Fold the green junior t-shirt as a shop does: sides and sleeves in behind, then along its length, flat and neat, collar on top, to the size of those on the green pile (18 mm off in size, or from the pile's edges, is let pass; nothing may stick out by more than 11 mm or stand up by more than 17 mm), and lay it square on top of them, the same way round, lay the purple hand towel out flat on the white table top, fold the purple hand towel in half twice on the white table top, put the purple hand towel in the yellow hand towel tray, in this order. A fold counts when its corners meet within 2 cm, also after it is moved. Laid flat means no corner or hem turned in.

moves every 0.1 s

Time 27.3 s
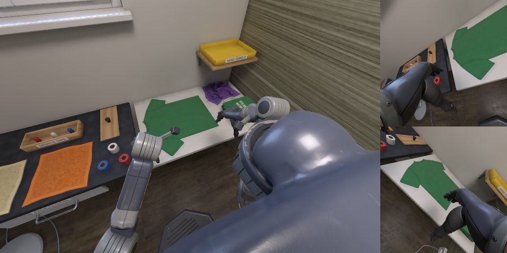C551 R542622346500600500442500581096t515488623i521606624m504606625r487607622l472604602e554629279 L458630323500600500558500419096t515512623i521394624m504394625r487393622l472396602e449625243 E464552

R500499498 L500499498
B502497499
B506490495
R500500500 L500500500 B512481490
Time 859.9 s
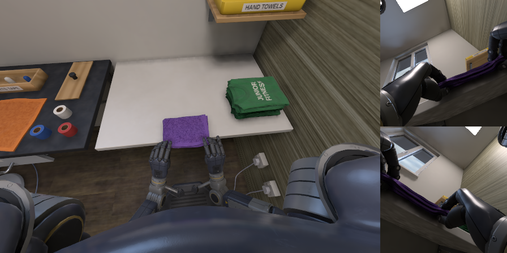C559 R517635313479500598500400500007t516532625i523554627m504555627r488547622l472590609e585619234 L477635309519499598500600501007t516465624i521443626m504444627r487450622l472450610e441618204 E494560

hold
hold
L500500500
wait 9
Le505500499
Le510499497
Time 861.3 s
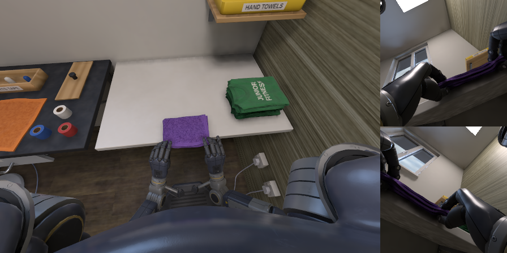C559 R517635313479500598500400500007t516532625i523554627m504555627r488547622l472590609e585619234 L477635309519500598500600501006t516465624i521443626m504444627r487451622l472450610e442618203 E494560

R500500501 Le513499497
R500499501499500500500 L500499500499500500500
R500496501498500500500 L499496500497500499500
R499494500497500500500 L499494501496500499500
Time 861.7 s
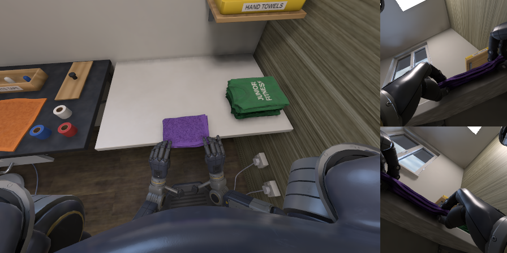C559 R517634313479502598500400502007t516532625i523554627m504554627r488547622l472590609e586618234 L477634309519502598500600498006t516465624i521443626m504444627r487451622l472450610e445617201 E494560

R499493499496500500500 L500493500496500499500
R500492499495500499500 L500492499496500500500
R500491500495500499500 L500491499496500500500
R500491500495500500500e506493491 L500491500495500499500
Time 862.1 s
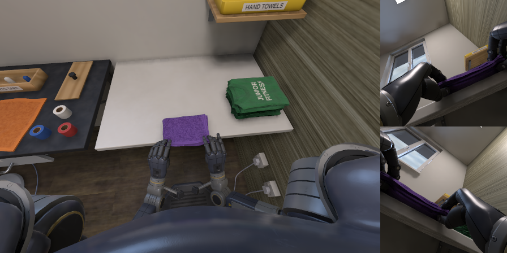C559 R517631313479509597499400509006t516532625i523554627m504554627r488547622l472590609e589615232 L477631309519508598500600492006t516465624i521443626m504445627r487453622l472450610e445614197 E494560

R500491500494500499500 L500491500494500499500
R500491500494500499500 L499490500494500499500
R500491500494500499500 L499491499493500499500
R500491500493500499500 L500491500493500499500e503489489
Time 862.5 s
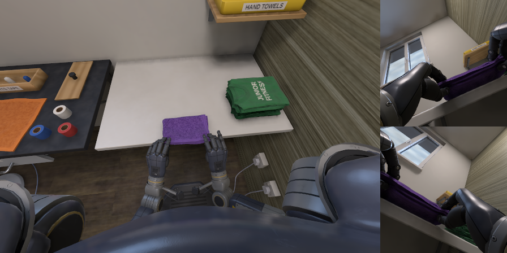C559 R517628313479518596498402518006t516532625i523554627m504554627r488547622l472590609e592612228 L477628309519518597502598482006t516465624i521443626m504445627r487453621l472450610e444610192 E494560

R500491501492500499500 L500490501493500499500e503490490
R500491502492500499500 L499491502492500499500e502490490
R500491502492500499500 L499491502492500499500
R499490502492500499500 L499491502492500499500
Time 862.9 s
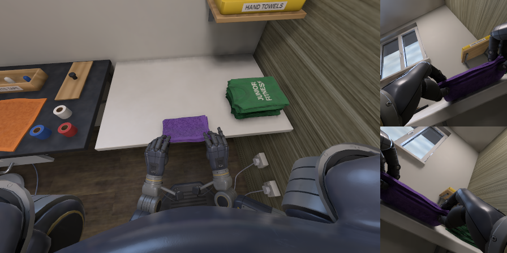C559 R517624314479530593497405530006t516532625i523553627m504554627r488547622l472590609e594609225 L477624309520529594503595470006t516465624i521443626m504445627r487453621l472450610e445605187 E494560

R499490502492500499500 L499491503492500499500
R500490503491500499500 L499490503491500499500
R500490504491500499500 L499489503491500499500
R499490504491500499500 L499489504491500499500
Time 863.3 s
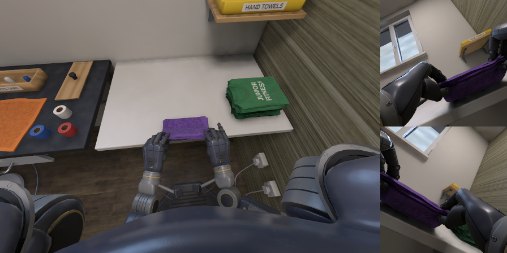C559 R517620315480543588495410543006t516532625i523553627m504553627r488547622l472590609e595606221 L477620311520541589505590457006t516465624i521443626m504445627r487453621l472450610e446602184 E494560

R499490505490500499500 L499490505490500499500
R499489506490500499500 L499489505490500499500
R499488507490500499500 L499489507490500499500
R499489508490500499500 L499489508490500499500
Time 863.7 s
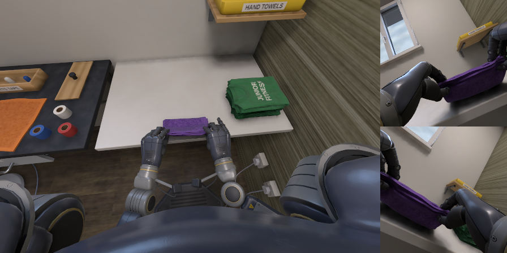C559 R517616317481557580494418557006t516531625i523553626m504553626r488547622l472590609e592605215 L477616313521554582506583444006t516465624i521443626m504445626r487453621l472450610e449600183 E494560

R499489509490500499500 L499489509490500499500
R499488509490500499500 L499488510490500499500
R499487510491500499500 L498488511490500498500
R499487512490500499500 L498488511490500498500
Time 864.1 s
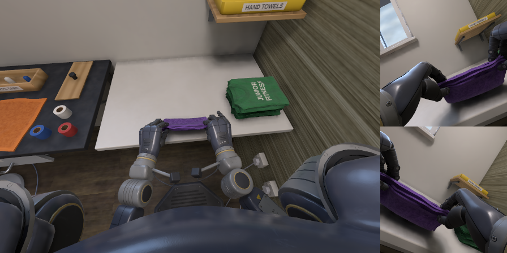C559 R516611321482568571494427568006t516531625i522552626m504553626r488547622l472590609e582608212 L476612317522565572507573432006t516465625i521443626m504445626r487453621l472450610e457603186 E494560

R499488514489500498500 L499488513490500499500
R499489515489500498500 L499488515489500499500e524523531
R498489515489500498500 L498487516489500499500e515530541
R497488515490499498500 L498487516490500499500e501535549
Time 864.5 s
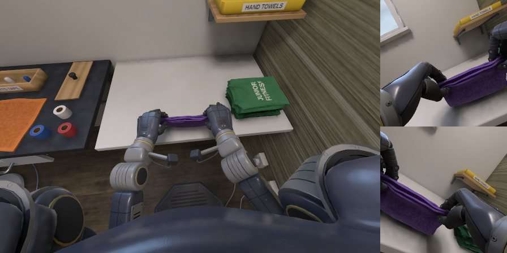C559 R516606328484579559493439579006t516531625i522552626m504552626r488547622l472590609e573621226 L476606323523576561508561421006t516465625i521443626m504445626r487453621l472450610e466613199 E494560

R496487514491499499500 L498487515491500498500e488536555
R497487514492500499500 L497487514493500498500
R498487514494500499500 L498487513494501499500
R498488512495500499500 L499488512495501500500
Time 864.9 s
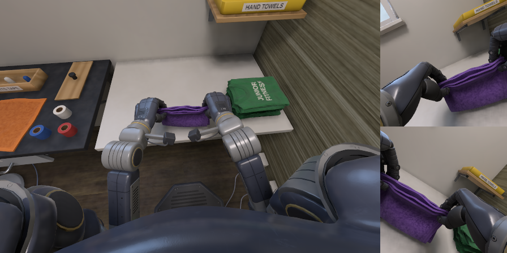C559 R515601334484586549491449586006t515531625i522552626m504552626r488547622l472590609e557629244 L475601329525582552509551415006t516465625i521443626m504445626r487453621l472450610e457627225 E494560

R498488511496500499500 L498489511495500500500
R498487510496500499500 L498489510496500500500e439499565
R499487510497500500500 L498487510497500500500
R500487508498500500500 L500486508
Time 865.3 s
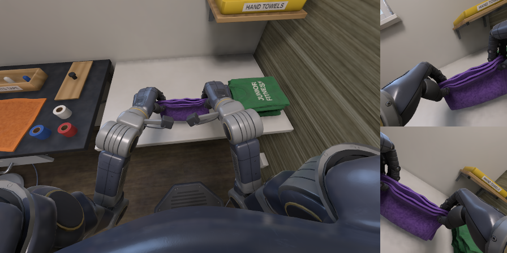C559 R514596338485588544491454588006t515531625i522552626m504552626r488547622l472590609e547629259 L475596334525585547509546412006t516465625i521443626m504445626r487453621l472450610e433628252 E494560

R500488507 L500487507499500500500
R500488506499500500500 L500487506
R500488505 L499487506
R500488504 L499488505499500500500
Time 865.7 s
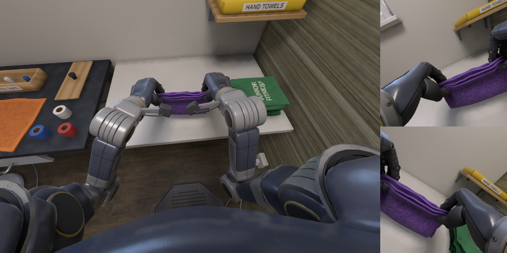C559 R514591341485589543491456589006t515531625i522552626m504552626r488547622l472590609e541627269 L474591337525585546509545411006t516465625i521443626m504445626r487453621l472450610e426623265 E494560

R500489504 L500489504
R500490504499500500500 L500490503
R500491503 L500490502
R500491502 L500490502
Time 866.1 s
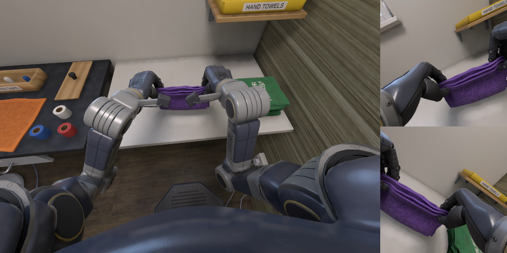C560 R514586343485589542490456590006t515531625i522552626m504552626r488547622l472590609e537625276 L474586339525586545509544411006t516465625i521444626m504445626r487453621l472450610e423619274 E494560

R500492501 L500492502
R500494501 L500494501
hold
hold
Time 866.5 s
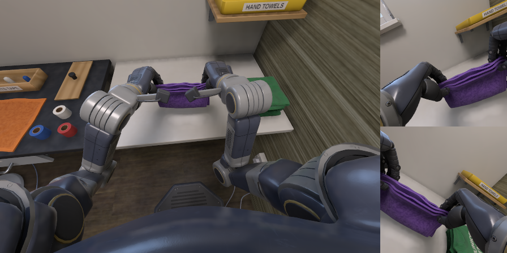C560 R514584344485590542491457590006t515531625i522552626m504552626r488547622l472590609e535623279 L474584340525586545509544411006t516465625i521444626m504445626r487453621l472450610e423616277 E494560

R501499498
hold
hold
hold
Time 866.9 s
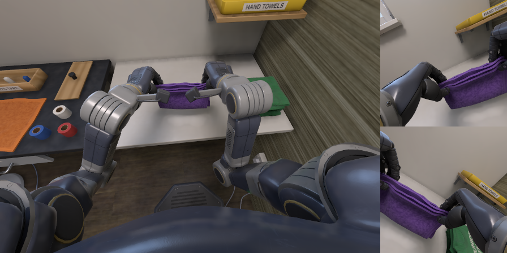C560 R514584344485589542491456590006t515531625i522552626m504552626r488547622l472590609e535623279 L474584340525586545509544411006t516465625i521444626m504445626r487453621l472450610e423617277 E494560

L501499498
R501499499
L500499498
hold
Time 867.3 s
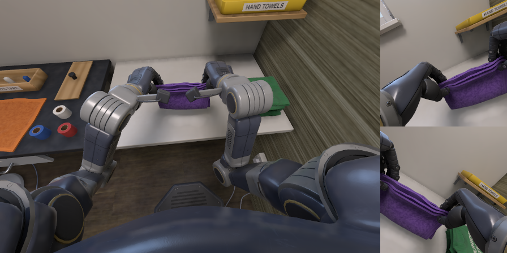C560 R514584344485589542491456590006t515531625i522552626m504552626r488547622l472590609e535623279 L474584340525586545509544411006t516465625i521444626m504445626r487453621l472450610e423617277 E494560

R500499499
hold
hold
R500498499 L501497499
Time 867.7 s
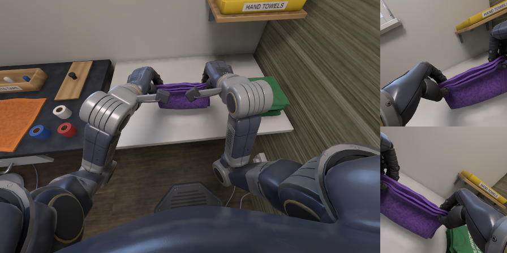C560 R514584344485589542491456590006t515531625i522552626m504552626r488547622l472590609e535623280 L474584340525586545509544411006t516465625i521444626m504445626r487453621l472450610e423617277 E494560

R500494499e502495501 L501494499e497493501
R501490499e503490500 L500490499e497489499
R501486498e502487498 L500486499e499486498
R501483498e500483499 L501483498e500484499
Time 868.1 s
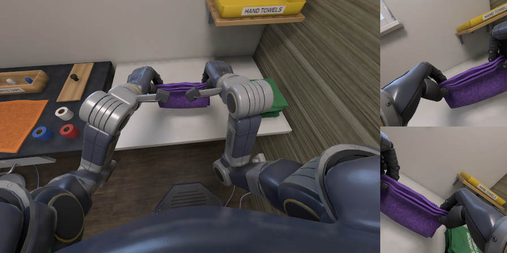C560 R514584344485589542491456589006t515531625i522552626m504552626r488547622l472590609e535623280 L474584339525586545509544411006t516465625i521444626m504445626r487453621l472450610e422616277 E494560

R500480499e499480501 L501479499e500480501
R500476499e498478504 L500476499e500477504
R500473499e496475508 L500473499e499475508
R501476499e498478505 L500476499e499477504
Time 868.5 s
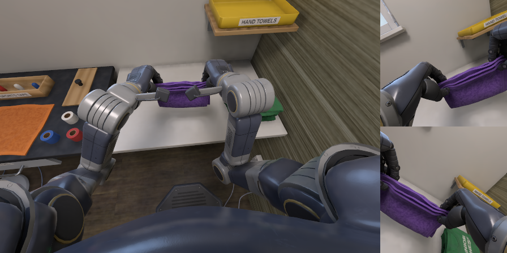C560 R514582344485589542491456589006t515531625i522552626m504552626r488547622l472590609e534622282 L474582339525586545509544411006t516465625i521444626m504445626r487453621l472450610e422615279 E494560

R501480499e500480500 L500480499e500480500
R501481499e501481499 L501480499e500481499
R500479499e500480500 L501479499e500480500
R500479499e500479501 L500479499e500480500
